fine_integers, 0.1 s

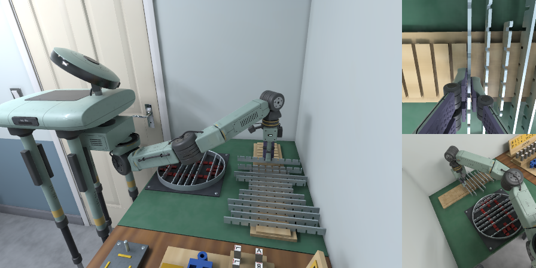R 834 96 944, 0 0 -100, 1 -100 0, 4. Base. Camera 801 -771 1444, -26 87 -41, 97 25 -7
83449,9623,94409,-31397,-207,-12,363,0,0,0

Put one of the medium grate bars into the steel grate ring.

81110,9051,96009,-31385,1987,-126,0,-7,-2,-1
